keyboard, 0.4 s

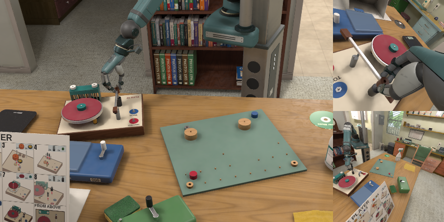R -256 793 1328, 11 98 -15, -91 3 -42, 12, tips 15 31 124, 24 59 126, 6 57 125. Base. Camera 924, -4 57 82, 100 6 0

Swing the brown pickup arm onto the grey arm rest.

> f6 x12 middle 0 1 1
